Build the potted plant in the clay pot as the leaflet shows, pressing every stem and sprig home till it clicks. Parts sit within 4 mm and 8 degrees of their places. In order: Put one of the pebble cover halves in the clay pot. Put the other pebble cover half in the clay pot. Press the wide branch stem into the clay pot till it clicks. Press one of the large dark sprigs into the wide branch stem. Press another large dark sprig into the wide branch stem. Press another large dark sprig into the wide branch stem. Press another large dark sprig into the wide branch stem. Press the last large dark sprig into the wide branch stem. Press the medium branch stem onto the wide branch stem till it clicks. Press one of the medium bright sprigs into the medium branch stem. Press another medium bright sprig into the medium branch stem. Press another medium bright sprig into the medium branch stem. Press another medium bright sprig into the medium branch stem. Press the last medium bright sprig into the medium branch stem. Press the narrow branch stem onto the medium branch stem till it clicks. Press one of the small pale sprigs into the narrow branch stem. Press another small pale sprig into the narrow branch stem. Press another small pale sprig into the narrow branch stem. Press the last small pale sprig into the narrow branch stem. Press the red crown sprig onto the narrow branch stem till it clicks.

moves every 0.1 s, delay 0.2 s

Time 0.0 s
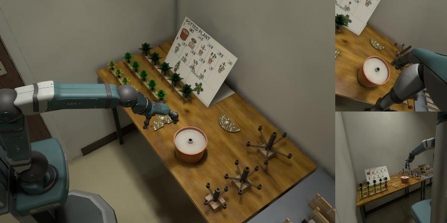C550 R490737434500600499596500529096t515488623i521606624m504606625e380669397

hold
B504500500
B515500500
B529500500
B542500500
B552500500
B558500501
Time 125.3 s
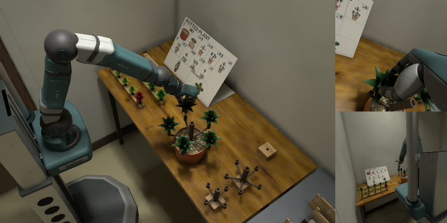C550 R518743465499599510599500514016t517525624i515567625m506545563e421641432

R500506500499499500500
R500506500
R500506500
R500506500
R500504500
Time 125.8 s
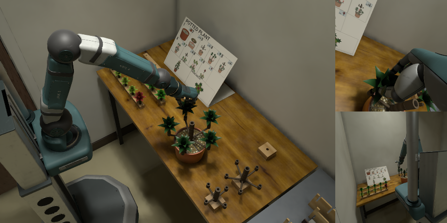C550 R518746465499600508599500517016t517525624i515568625m506545563e423642432

Rt503540482
hold
hold
R500503500
R500507500501501500500
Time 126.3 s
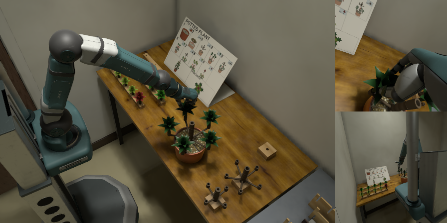C550 R518748465499600508599500517016t516525624i515568625m506545563e424642433

R500508500
R500507500
R500507499
R501510499
R500512500
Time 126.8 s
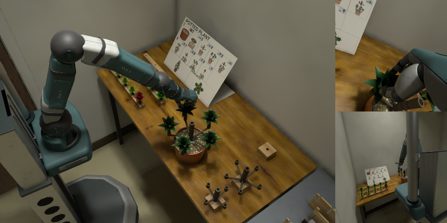C550 R518750465499600509599499516016t515525624i515567625m506545563e425643433

R500514500
hold
hold
R500511499
hold
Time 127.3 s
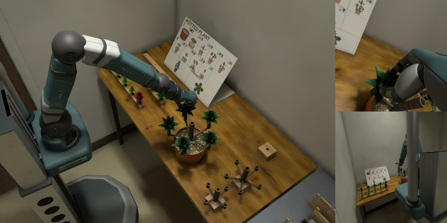C550 R518751465500600510599498516015t515525624i515566624m506545563e426643433

R500510500
R500506500
R500501499
R500499499
R500497500
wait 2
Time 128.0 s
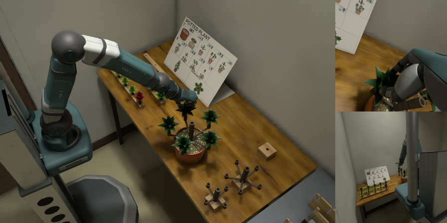C550 R518750465499600509599499516015t515525624i515566625m506545563e425643433

Rt503532488i505469487
Rt501511497i502489497
Rt500499500i500501500
R500498500t500497500i500503500
Rt500496500i500505500
Rt499488499i499514500m500499505
Rt499488500i499514500m500500506
Rt500493500i500507500m500500506
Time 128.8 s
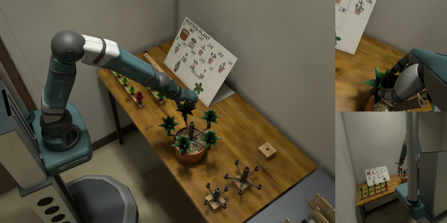C550 R518750465499600509599499516022t516521624i516570625m506545563e425643433

Rt500500501m500500506
Ri500498500m500499505
hold
Rt500501500
hold
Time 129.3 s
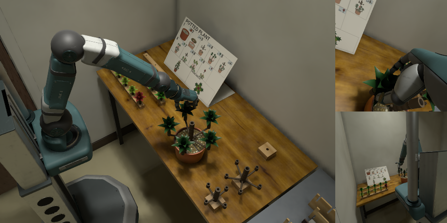C550 R518750465499600509599499516035t515512625i515581625m506544573e425643433

hold
R500491500
R500482500
R500480500
R500484500
R500490500
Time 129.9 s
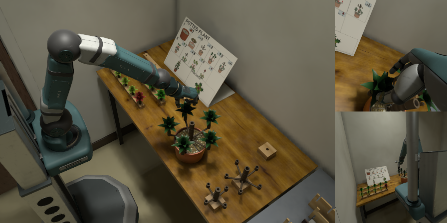C550 R518745465499600509599499516034t515513625i515580625m506543574e423642432

hold
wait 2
Ri500501501m500500501
Rt500494501i502508502m499501512
Rt500485501i505517501m499514535
Rt500479499i506518499m499537546
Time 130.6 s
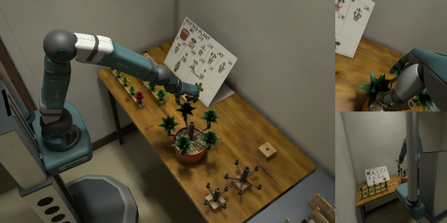C550 R518741465499600509599500516034t515513625i515581625m506543574e420641432

Rt500481498i504514498m501558537
Ri504510498m501544516
Rm501527502
Rm501512499
hold
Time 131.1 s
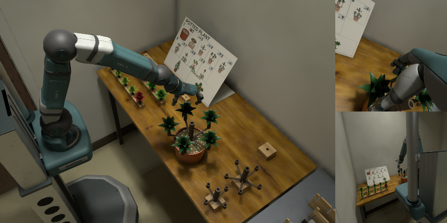C550 R518741465499600509599500516095t515489623i522604625m506595626e420641432

hold
R504489495500501500500t500514502i501490501m500489500
R509479490500502500500t500516502i501488501m500488500
R517476482499504500500t500514501i500488500m500488500
R525478474499505500500t500509499i500491499m500488500
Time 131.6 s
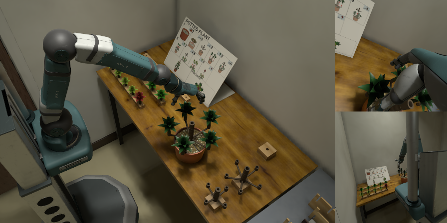C550 R519740465499600509599499516096t515491624i524602625m507604625e420641431

R530483467498505500500t500508499i500490500m500488500
R532487463497505499500t500511500i500488500m500488500
R534492461497504499500t500512500i500488500m500488500
R535497461497504500500t500506500i500493500m500492500
R535502460497504500500t500510499i500496500m500495499
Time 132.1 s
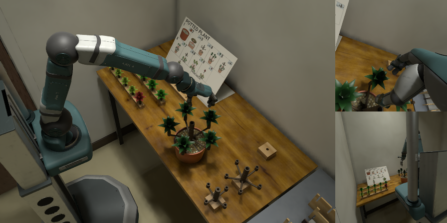C550 R532729451500600506600500507057t515510624i524583626m506583625e424642429

R535506460496503499500t500502500i500496500m500496500
R534510461496502499500t500503500
R533514462496502500500t501510498i499493499m500494499
R532518463497502500500t502525493i499487497m499487496
R531522464497502499500t500498500i500501500m500501500
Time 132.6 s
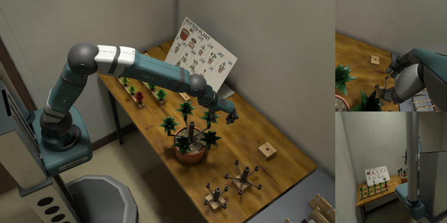C550 R551731430500600500600500501037t515521624i524573625m506573625e439649425

R529527467497502499500t499490502
R528531469
R525534472498501499500
R521534476498501499500
R516531481499501499500
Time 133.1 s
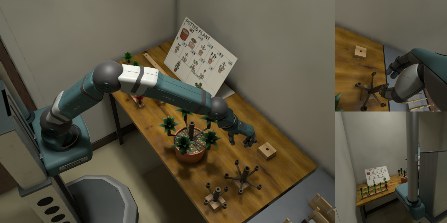C550 R568743412499600495600501497034t515523624i524572625m506572625e456663419

R512528486
R509523489500501500500
R506518492
R503510496
R501503499500500499500
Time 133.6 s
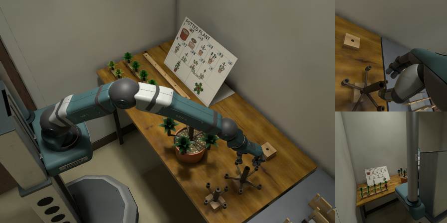C550 R576759403499600494600501495036t515521624i524572625m506572625e466676415

hold
hold
R500507500
R501515500
R501521500
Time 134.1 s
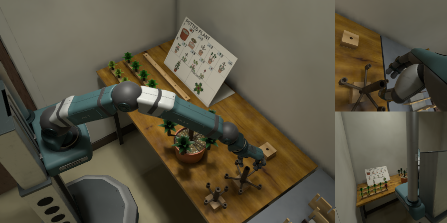C550 R577762401499600493600500495036t515521624i524572625m506572625e467677414

R500523500
R499522500
R500519500
R500516500
R500512500
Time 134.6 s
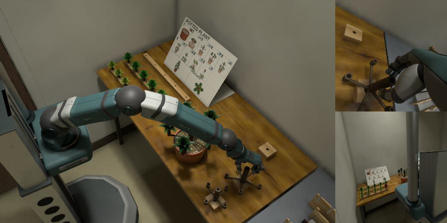C550 R577772401499600493600500495036t515521624i524572625m506572625e470682414

hold
R500502500
hold
Rt500505500i500496500m500495500
hold
Ri500495500m500495500
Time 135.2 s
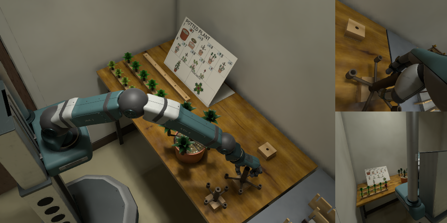C550 R577778401499600493600500495036t515521624i524572625m506572625e471685414

Rt500504500i500496500m500495500
Ri500496500m500495500
Rt500503500i500495500m500495500
Rt500504500i500495500m500495500
Rt500504500i500495500m500495500
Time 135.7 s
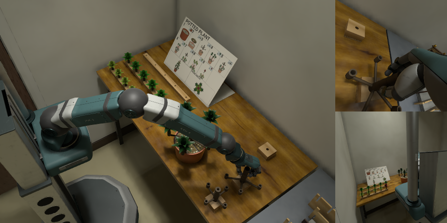C550 R577778401500600493600500495023t515528624i524566625m506565625e471685414

Rt500499500i500495500m500498500
Ri500495500m500501500
Rt500507498i500498499m500497498
Rt502518495i499495498m500492497
Rt502519495
